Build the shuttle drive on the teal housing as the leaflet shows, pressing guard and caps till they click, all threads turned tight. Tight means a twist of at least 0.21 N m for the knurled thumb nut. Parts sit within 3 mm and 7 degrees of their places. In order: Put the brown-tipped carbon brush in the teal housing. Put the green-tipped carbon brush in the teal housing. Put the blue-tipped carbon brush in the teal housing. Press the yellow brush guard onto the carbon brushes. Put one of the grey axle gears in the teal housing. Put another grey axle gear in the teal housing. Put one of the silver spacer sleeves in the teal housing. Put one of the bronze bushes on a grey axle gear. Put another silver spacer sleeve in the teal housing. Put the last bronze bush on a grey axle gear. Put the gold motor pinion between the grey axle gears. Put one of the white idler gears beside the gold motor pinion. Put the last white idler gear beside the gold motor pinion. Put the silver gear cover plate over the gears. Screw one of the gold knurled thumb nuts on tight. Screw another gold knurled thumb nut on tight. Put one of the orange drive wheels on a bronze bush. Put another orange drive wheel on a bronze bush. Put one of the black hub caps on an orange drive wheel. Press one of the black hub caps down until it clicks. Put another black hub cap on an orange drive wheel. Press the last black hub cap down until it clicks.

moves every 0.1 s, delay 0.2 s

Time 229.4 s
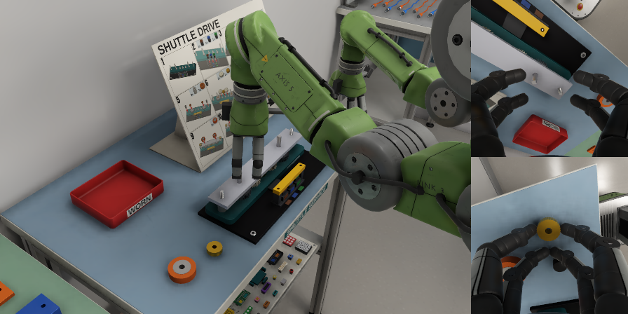C537 R575664505500600500565500424028t518477646i518521646m482507647r482493647e611608437 L510638420500600498508498400056t518536636i518464636m482464636r482537636e552589358

Rt500512496i500483494m500484492r500516492 L493499477500443500500
L493499477500443500500
Ri500484494 L493499478500443500500
L493500478500443500500
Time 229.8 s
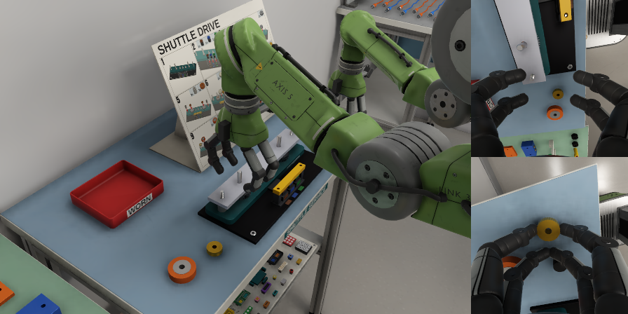C537 R575664505500600500565500424024t518479646i518519646m482505646r482494646e611609437 L507638411501600499578499437056t518536636i518464636m482464636r482537636e554587353

L493500478500443500500
L492500477500443501500
L492501477500443501500
L493502478500444500500
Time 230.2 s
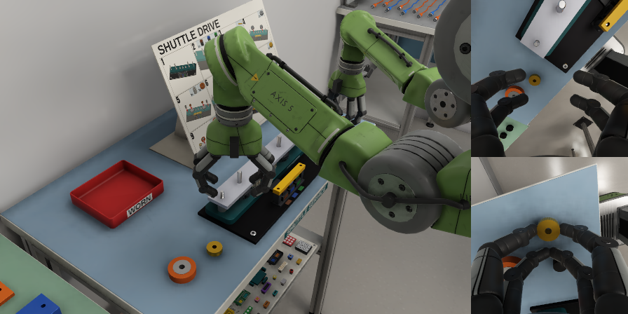C537 R575664505500600500565500424024t518479646i518519646m482505646r482494646e611609437 L504638402501600501599499513056t518536636i518464636m482464636r482537636e556587348

L494503479499447500500
L495504482499453500500
L495505485499462500500
L497506490500474500500
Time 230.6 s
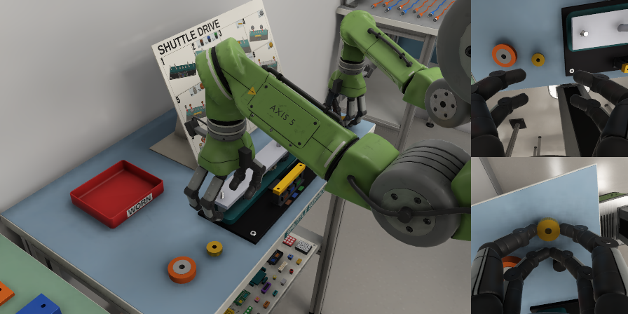C537 R575664505500600500565500424024t518479646i518519646m482505646r482494646e611609438 L501639394501600501562499578056t518536636i518464636m482464636r482537636e559588344

L499507494500486501500
L500504497500494501500
hold
hold
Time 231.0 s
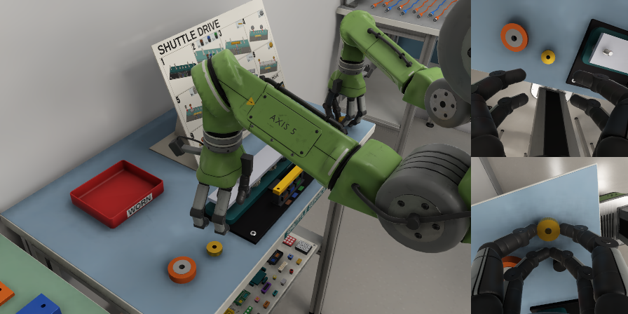C537 R575664505500600500565500424024t518479646i518519646m482505646r482494646e611609438 L500642390500600501533499594056t518536636i518464636m482464636r482537636e560588343

hold
Lt500502501i500499502m500499501r500501501
Lt500511507i500490507m500490506r500510507
Lt500522511i500476511m500476511r500523511
Lt500531509i500473509m500472509r500527509
Lt501526503i500477504m500477504r500522504
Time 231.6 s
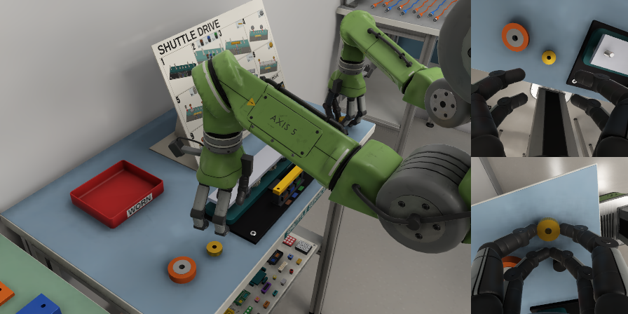C537 R575664505500600500565500424024t518479646i518519646m482505646r482494646e611609438 L500642390500600500533500595063t518540639i518461639m482461639r482540639e560589343

Li500485500m500485500r500515500
Lt500505499r500508499
Rm500486493r500514493
Rm500487493r500513493
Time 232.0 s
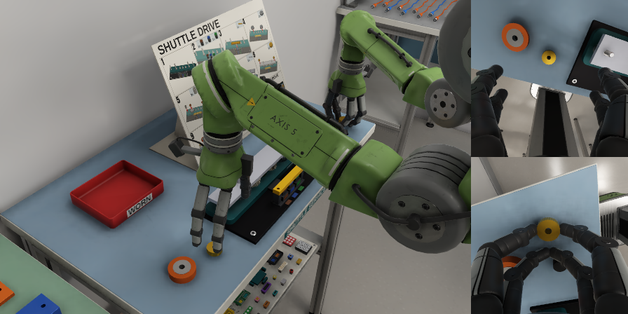C537 R575664505500600500565500424024t518479646i518519646m482505646r482494646e611609438 L500642390500600500533500594126t519573647i518429647m482429647r482570647e560589343

Rm500486492r500514492
R500495499m500487492r500513492 L499499500500501502500t500498500i500501500m500502500r500499500
R499489498m500486493r500514493 L496499501502502505500t500494502i500507503m500507503r500493503
R493482492500497500500 L497499502502500504500t500498500i500502500m500502500r500498500
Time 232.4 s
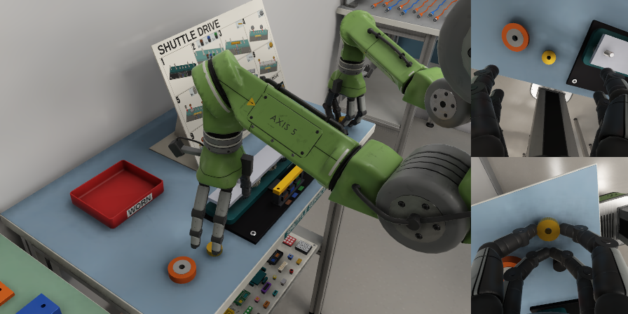C537 R575664505500600500565500424024t518479646i518519646m482505645r482494645e611609438 L500642390500600500533500594126t518574647i518426647m482426647r482573647e560589343

R481476482500492500500 L504501502500496498500t500496499i500504499m500503499r500496499
R469472471500488500500 L508505501499496497500t500492499i500507498m500507498r500493498
R460473463500485500500 L509513500500500501500t500492500i500507500m500507500r500494500
R455475459500482500500 L505520497501503502500t500497501i500505501m500505501r500495501
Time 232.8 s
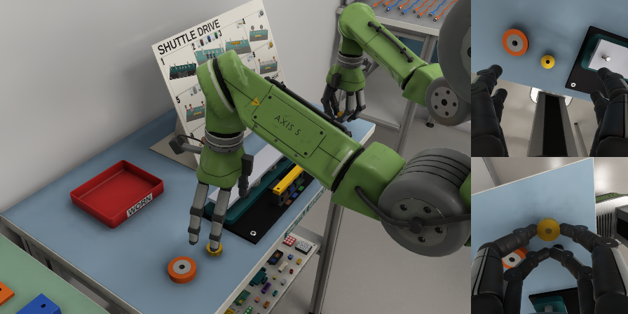C537 R571657502500600500569500428024t518479646i518519646m482505645r482494645e611607436 L499642391497600501532500595123t518570647i518431647m482430648r482569647e561589342

R452477457499481500500 L499525495500502499500t500503500i500502500m500501500r500498500
R454480458499482500500 L495523495499500497500t500498499i500504499m500503499r500496499
R456483461499483500500 L496518497499500497500t500497499i500503499m500502499r500497499
R462489466499486500500 L499511498t500495500i500504500m500503500r500496500
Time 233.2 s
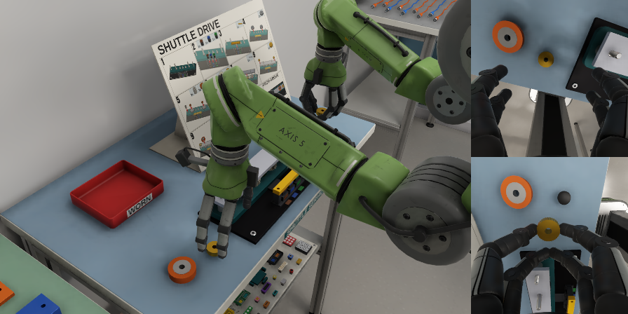C537 R554647486500600501584500446024t518479646i518519646m482505645r482494645e607603433 L501649391498600501533500594110t518564647i518438647m482437648r482562647e562592341

R470496472499489501500 L500504499t500496500i500503500m500504500
R481503481499492501500 Lt500496500
R492507490 Lt500500501i500502500m500501500r500498500
R498507497 Lt500497501i500509501m500507501r500491501
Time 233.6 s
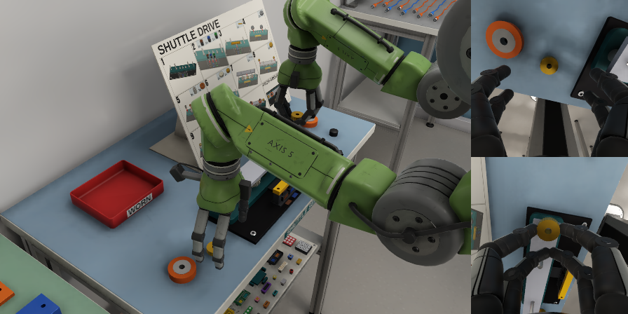C537 R538643472501600501593500464024t518479646i518519646m482505645r482494645e602599432 L500655390501600500533500594101t518559646i518442647m482441647r482558647e560593343

Lt500499500i500500501m500501500r500499500
Lt500497500i500504500m500505500r500496500
Lt500500499i500496499m500498499r500504499
hold
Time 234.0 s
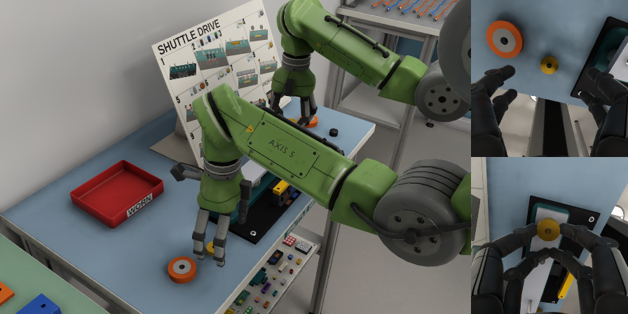C537 R536645469500600500594500467024t518479646i518519646m482505645r482494645e601601432 L500654390500600500533500594093t518556647i518447647m482446647r482553647e560593342

R502500499 Lt500499500i500501500m500501500r500499500
R504500498 Lt500495501i500509501m500508501r500491501
R504500498499500500500 Lt500496500i500502500m500502500r500498500
Lt500497500i500502500m500503500r500498500
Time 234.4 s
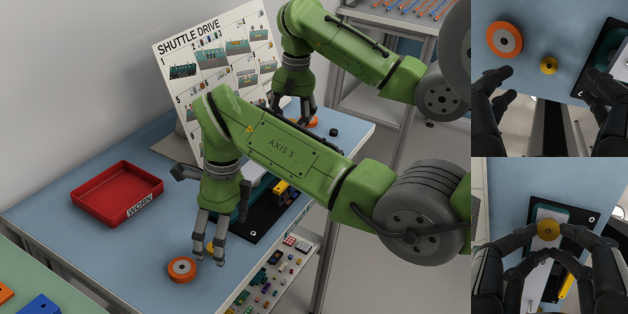C537 R536645469500600500594500467024t518479646i518519646m482505645r482494645e601601432 L500655390500600500533500594095t518556646i518445647m482445647r482555647e560593342

R501500499 Lt500493500i500508500m500508500r500492500
Lt500502500i500501500m500501500r500499500
R501502499 Lt500497500i500507500m500506500r500493500
R501506500 Lt500499500i500498500m500498500r500502500
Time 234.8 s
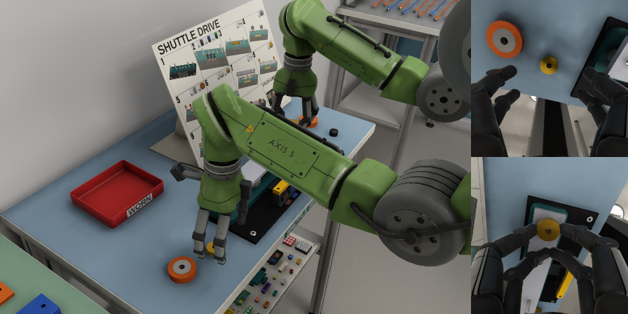C537 R537646469500600499594500467024t518479646i518519646m482505645r482494645e601601432 L500654390500600500533500594083t518550647i518451647m482451647r482549647e560593342

R501508500
R501508499
R501506499
hold
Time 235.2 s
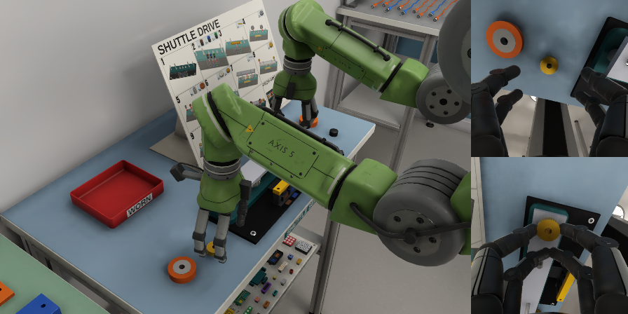C537 R537648469500600499594499467024t518479646i518519646m482505645r482494645e602602432 L500655390500600500533499594079t518548647i518453647m482453647r482547647e560593342

hold
R499501500500511500500 Lt500498500i500502500m500502500r500498500
R498501502500525500500 Li500503500m500503500r500497500
R496501503500541500500 Lt500493499i500509499m500509499r500491499
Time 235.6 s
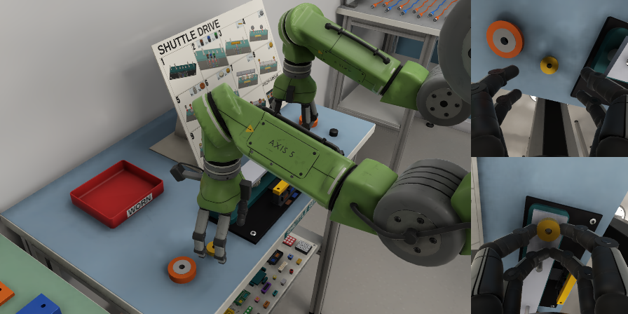C537 R537649469500600499594500467024t518479646i518519646m482505645r482494645e602602431 L500654390500600500533499594080t518548647i518452647m482452647r482548647e560593342

R495501505500552500500 Lt500497500i500503500m500503500r500497500
R496500507500558500500 Lt500497500i500504500m500504500r500496500
R497500508500560500500 Lt500499500i500503500m500503500r500497500
R499501508500560500500 Lt500494499i500509499m500509499r500491499
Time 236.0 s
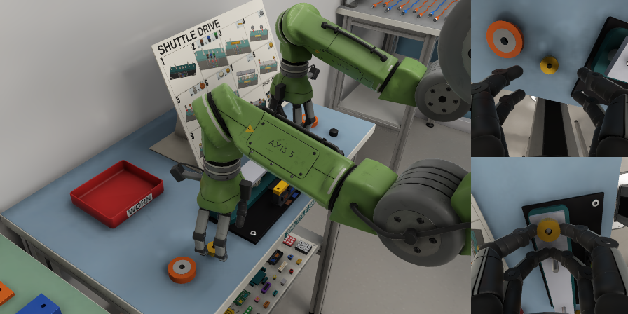C537 R535649470500600499567500425024t518479646i518519646m482505645r482494645e601600432 L500655390500600500533499594069t518543646i518458647m482458647r482542647e560593343

R501501508500560500500 Lt500496500i500504500m500504500r500496500
R503501508500560500500 Lt500495500i500504500m500504500r500496500
R505501508500559500500 Lt500495500i500504500m500505500r500496500
R507501506500559500500 Lt500495500
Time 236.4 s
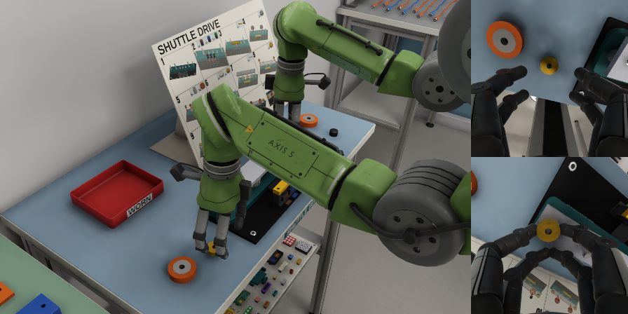C537 R534649473499600500488500401024t518479646i518519646m482505645r482494645e599596434 L500655390500600500533499594059t518539646i518464646m482464646r482536646e560593342

R508500505500559500500e503496500 Lt500495500i500505500m500505500r500495500
R509501504500559500500 Lt500495500i500504500m500504500r500496500
R510501502500560500500 Lt500499500
R510500500500560500500 Lt500495499i500508498m500509498r500492498
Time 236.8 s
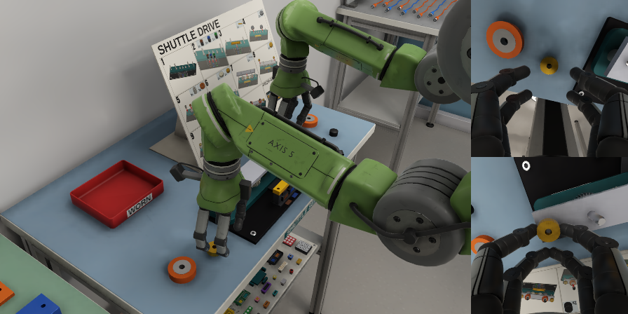C537 R535650477500600500418500442024t518479646i518519646m482505645r482494645e600593434 L500655390500600500533499594049t518533646i518468646m482468646r482532646e560593342

R510501498500559500500 Lt500499500i500502500m500501500r500498500
R510501496500559499500 Lt500494499i500507499m500507499r500493499
R509500495500559499500 Lt500500501i500498501m500497501r500502501
R508500493500559500500
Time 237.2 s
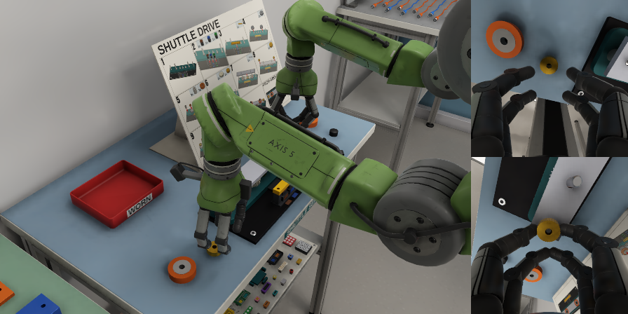C537 R539650478500600501403500522024t518479646i518519646m482505645r482494645e602590433 L500654390500600500533500594039t518528646i518474645m482474645r482526645e560593342

R506501492500559500500
R504501491500559500500
R503500490500559499500
R501500490500559499500
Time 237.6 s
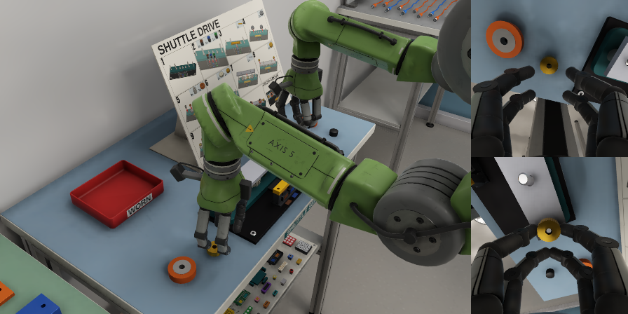C537 R542650476500600500451500587024t518480646i518519646m482505645r482494645e605585431 L500655390500600500533500594040t518528647i518473646m482472646r482527646e560593343

R499501490500559500500
R497501491500559500500
R496500492500558500500
R496500494500548500500
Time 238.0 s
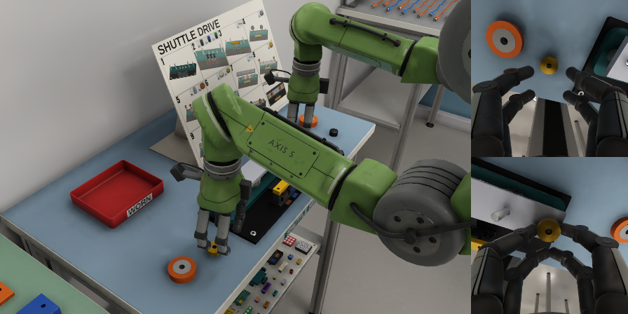C537 R542650472501600500532500595024t518480646i518519646m482505645r482494645e606586430 L500655390500600500533500594040t518528647i518472646m482472646r482528646e560593343

R497501496500535500500
R498500498500519500500
R500500499500507500500
hold
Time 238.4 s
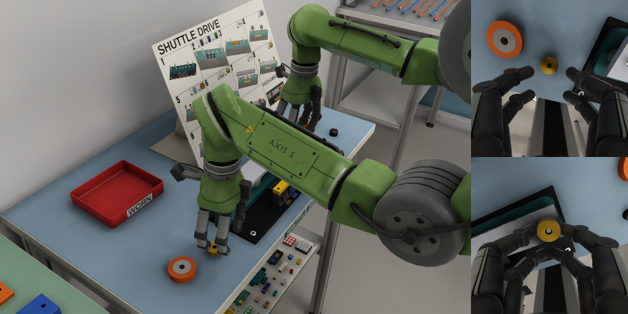C537 R541650469500600500585500553024t518480646i518519646m482505645r482494645e606586429 L500655390500600500533500594040t518528647i518472646m482472646r482528646e560593343

Re498524502
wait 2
L502504499
L503510498
L503517499
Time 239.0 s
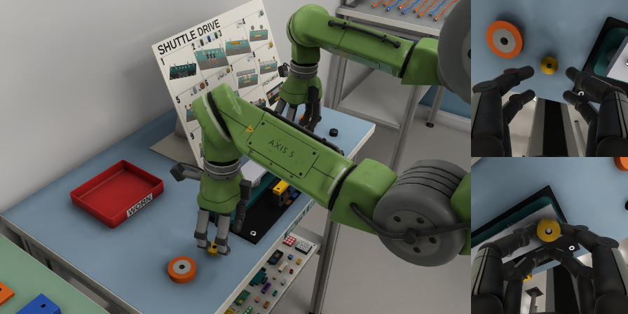C537 R540650469500600500588500548024t518480646i518519646m482505645r482494645e606586429 L500654390500600500533499594040t518528647i518472646m482472646r482528646e560593343

L502520499
L501517500
L501511500
hold
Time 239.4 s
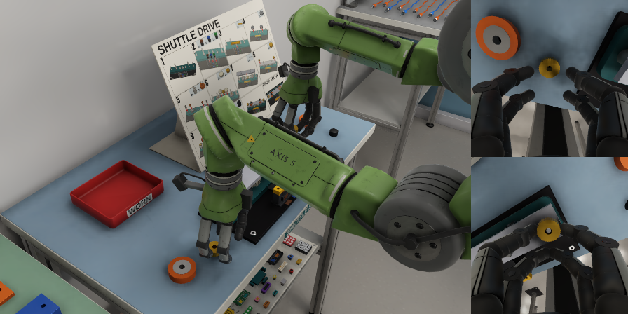C537 R540650469500600500588500548024t518480646i518519646m482505645r482494645e606586429 L500661390500600500533500594040t518528647i518472646m482472646r482528646e561596342

L501501499
hold
Lt500497500i500502500m500502500r500498500
Lt500494500i500505500m500505500r500495500
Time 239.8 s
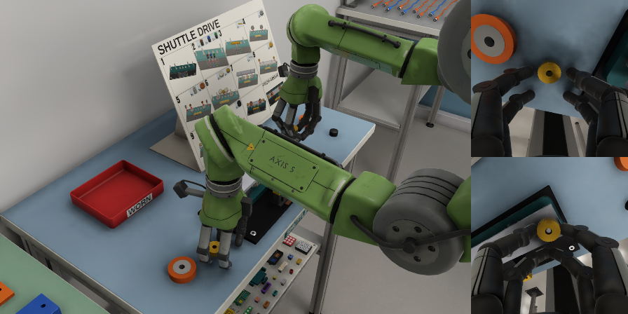C537 R540650469500600500588500548024t518480646i518519646m482505645r482494645e606586429 L500664390500600500533500594040t518528647i518472646m482472646r482528646e561597342

Rt500511496i499484495m500485493r500515493
Lt500494500i500505500m500505500r500495500
Lt500494500i500504500m500505500r500495500
Lt500494500i500504500m500504500r500496500
Lt500500499i500499500m500505500r500495500
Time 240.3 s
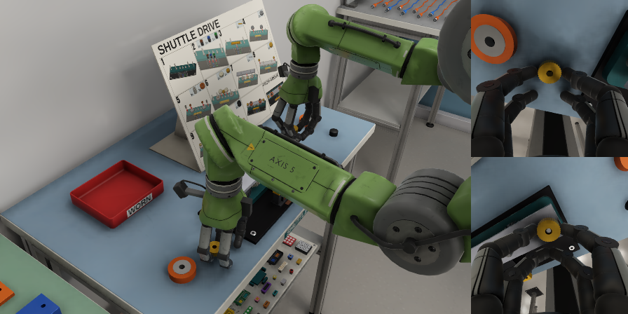C537 R540650469500600500588500548024t518480646i518519646m482505645r482494645e606586429 L500664390500600500533499594029t518522647i518477646m482477646r482523646e561597342

Lt500501499m500504500r500496500
Lm500505500r500496500
Li500501500m500505500r500495500
Lm500505500
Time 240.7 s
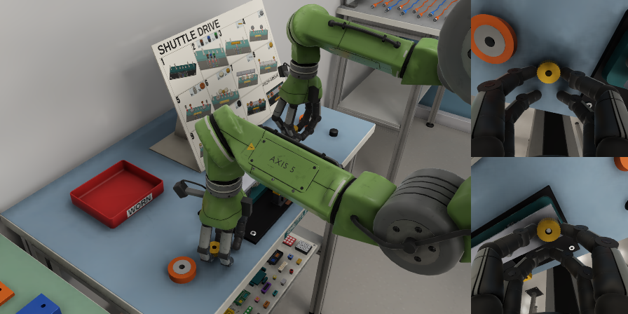C537 R540650469500600500588500548024t518480646i518519646m482505645r482494645e606586429 L500664390500600500533500594029t518521647i518476647m482482646r482518646e561597342

Lm500505500r500495500
Lm500505500r500495500
Lm500505500r500495500
Lm500505500r500495500
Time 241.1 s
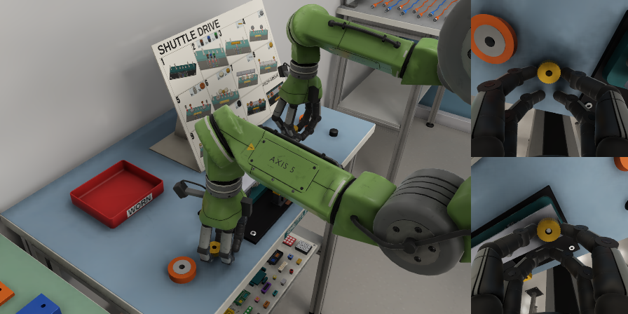C537 R540650469500600500588500548024t518480646i518519646m482505645r482494645e606586429 L500664390500600500533500594029t518521647i518476647m482488646r482513646e561597342

Lm500505500r500495500
Lt500499500i500502500m500501500r500499500
Lt500495499i500509498m500506497r500494497
Lt500490497i500515495m500512493r500488493
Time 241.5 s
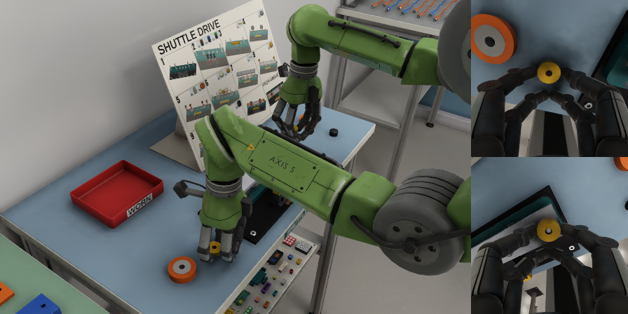C537 R540650469500600500588500548024t518480646i518519646m482505645r482494645e606586429 L500664390500600500533500594029t518521647i518476647m482493647r482507647e561597342

Lt500488496i500517494m500515492r500485492
Ri499484495
Ri499484495 Lt500488496i500516495m500515493r500485493
Ri499484495
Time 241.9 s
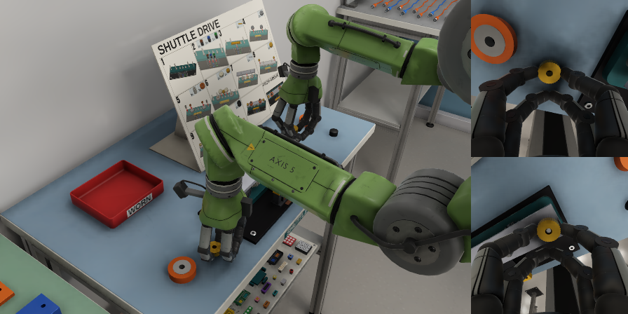C537 R540650469500600500588500548024t518480646i518519646m482505645r482494645e606586429 L500664390500600500533500594025t518520646i518479646m482495645r482506645e561597342

Ri499484495 Li500517494
Ri499484495
Ri499484495 L501498500
Ri499484495 L501492500
Ri499484495 L501482503500501500500
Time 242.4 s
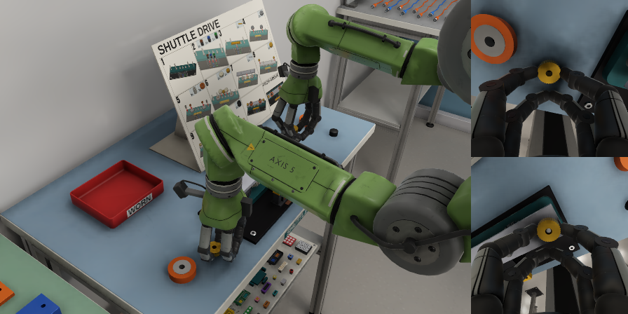C537 R540650469500600500588500548024t518480646i518519646m482505645r482494645e606586429 L500664390500600500533499594024t518519646i518479646m482495646r482506646e561597342

Ri499484494 L502469514500505500500
Ri499484494 L503460527500509500500
Ri499484494 L504460539500512500500
Ri498484495 L505467544500514500500
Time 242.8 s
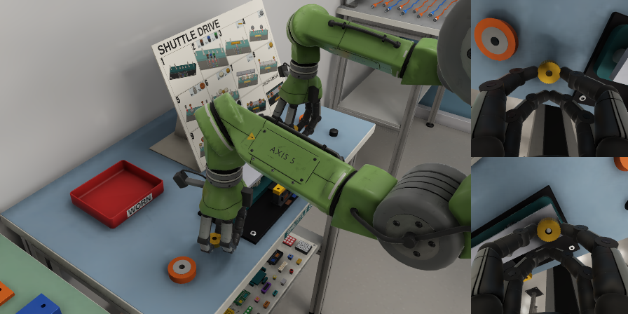C537 R540650469500600500588500548024t518480646i518519646m482505645r482494645e606586429 L501657392500600501535499594024t518519646i518479646m482495646r482506646e560594343

Ri498484495 L505478540500513500500
Ri498484495 L504487530500510500500
Ri498484495 L502498518500506500500
Ri498484495 L501506507
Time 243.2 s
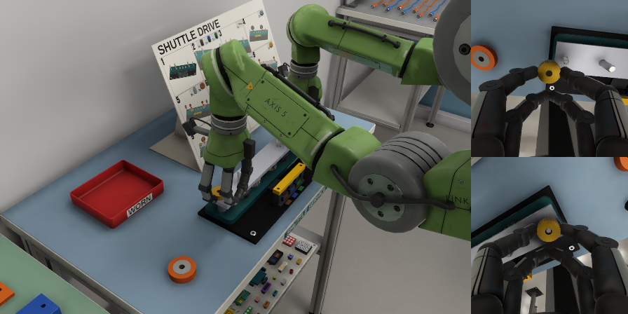C537 R540650469500600500588500548024t518480646i518519646m482505645r482494645e606586429 L502644408500600500551500586024t518519646i518479646m482495646r482506646e554588351

Ri498484495
Ri498484494 L501502499501500500500
Ri498484494 L501500499
Ri498484494
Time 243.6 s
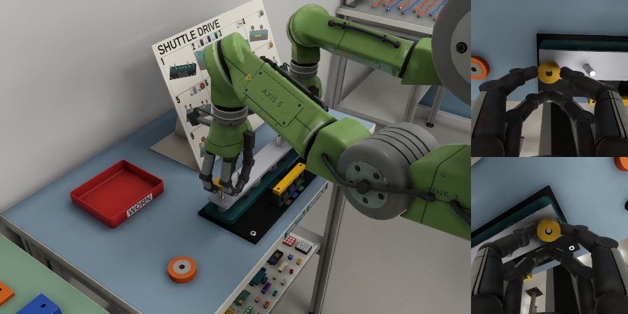C537 R540650469500600500588500548024t518480646i518519646m482505645r482494645e606586429 L502645413500600500556500583024t518519646i518479646m482495646r482506646e552588355

Ri498484495
Ri498484495 L502500499
Ri498484495 L503500498501500500500
Ri498484495 L503501498
Ri498484494 L501503499
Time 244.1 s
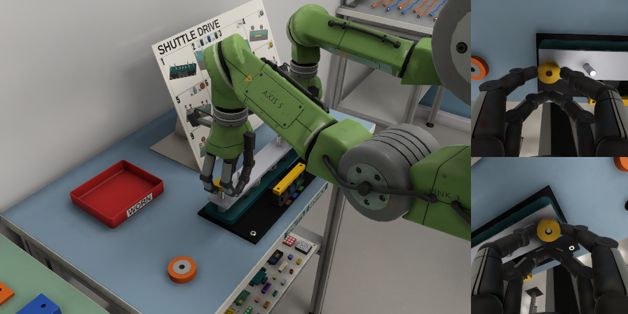C537 R540650469500600500588500548024t518480646i518519646m482505645r482494645e606586429 L502645413500600500556500583024t518519646i518479646m482495646r482506646e552589354

Ri498484494 L501507499
Ri498484494 L501509499
Ri498484495 L501509499
Ri498484495 L500507500
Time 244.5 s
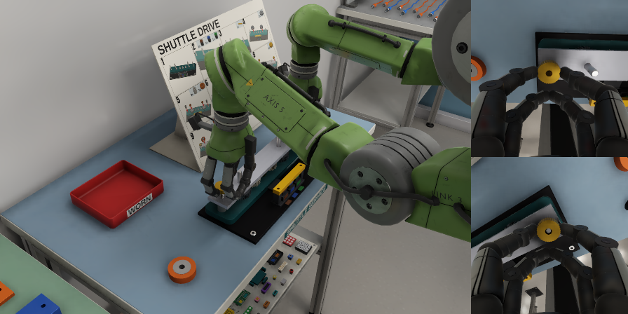C537 R540650469500600500588500548024t518480646i518519646m482505645r482494645e606586429 L503647413500600501556499583024t518519646i518479646m482495646r482506646e553589354

Ri498484495 L501504500
Ri498484494 Le498515502
Ri498484494 Le498514502
Ri498484494
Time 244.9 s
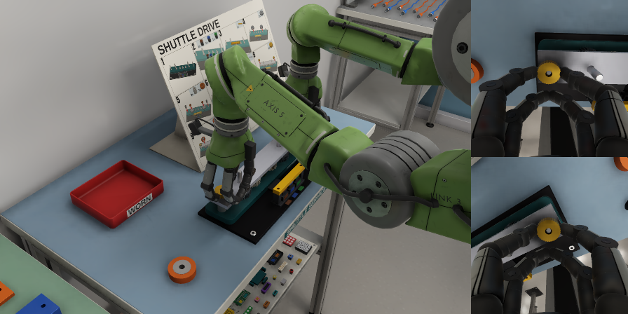C537 R540650469500600500588500548024t518480646i518519646m482505645r482494645e606586429 L503649413500600501556499583024t518519646i518479646m482495646r482506646e553591354

Ri498484495 L501501499500502500500
Ri498484495 L500501498500512500500
Ri498484495 L498501497500524500500
Ri498484494 L496501496500539500500
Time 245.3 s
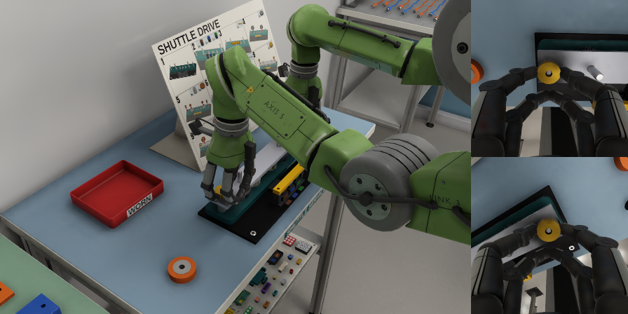C537 R540650469500600500588500548024t518480646i518519646m482505645r482494645e606586429 L503649413500600501558499582024t518519646i518479646m482495646r482506646e553592353

Ri498484494 L494501495499551500500
Ri498484494 L493501496499557500500
Ri498484495 L492501497500559500500
Ri498484495 L492501499500559500500
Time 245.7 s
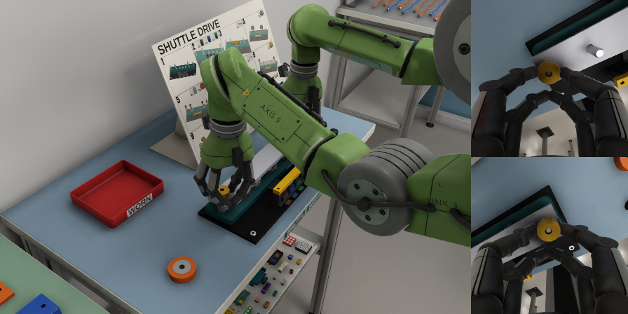C537 R540650469500600500588500548024t518479646i518519646m482505645r482494645e606586429 L501649411500600501593500537024t518519646i518479646m482495646r482506646e552593353

Ri498484495 L492501501500559500500
Ri498484494 L492501503499559500500
Ri498484494 L493501505499559501500
Ri498484494 L495501506500559501500
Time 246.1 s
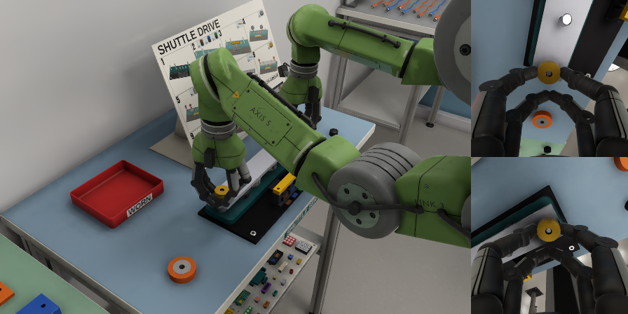C537 R540650469500600500588500548024t518480646i518519646m482505645r482494645e606586429 L497649411501600501590500457024t518519646i518479646m482495646r482506646e550596355

Ri498484495 L496501507500559500500
Ri498484495 L497501508500559500500
Ri498484495 L499501509500558501500
Ri498484494 L502501509500559501500
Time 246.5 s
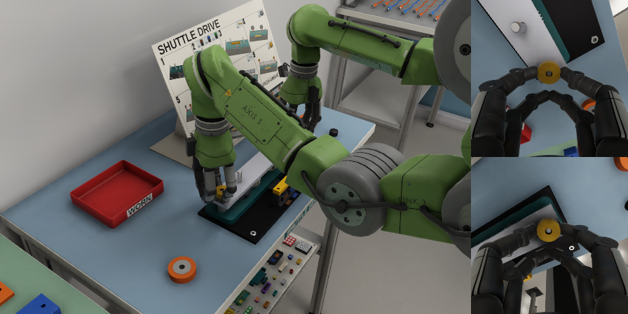C537 R540650469500600500588500548024t518480646i518519646m482505645r482494645e606586429 L494649413501600500530500405024t518519646i518479646m482495646r482506646e547598358

Ri498484494 L504501508500559500500
Ri498484494 L505501508500559500500
Ri498484494 L506501507500559501500
Ri498484495 L508501505500559501500i500516495
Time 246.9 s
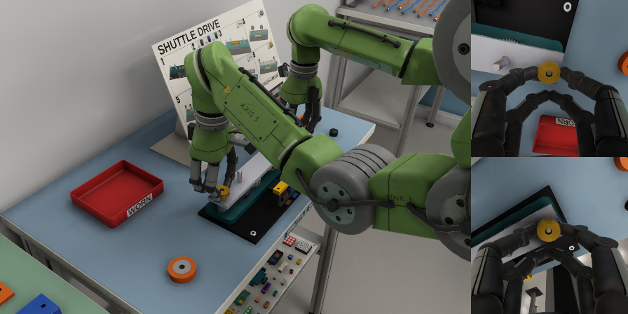C537 R540650469500600500588500548024t518480646i518519646m482505645r482494645e606586429 L495649417500600500450500413024t518519646i518479646m482495646r482506646e545601361

Ri497484495 L509501504500558500500
Ri497484495 L510501502500558500500
Ri497484494 L510501500500559500500
Ri497484494 L510501498500559500500
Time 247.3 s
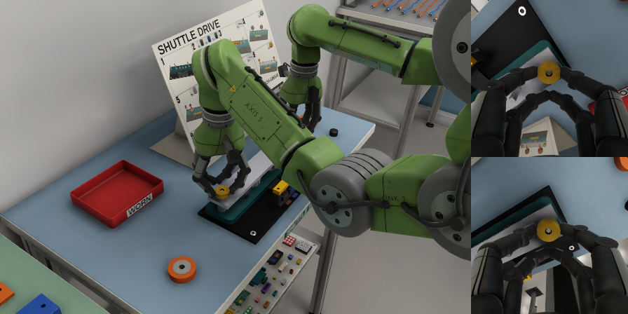C537 R540650469500600500588500548024t518479646i518519646m482505645r482494645e606586429 L497649419500600500403500477024t518519646i518479646m482495646r482506646e546603362

Ri497484494 L510501497500559500500
Ri497484495 L509501495500559500500
Ri497484495 L508501494500557500500
Ri497484495 L506501494500547500500
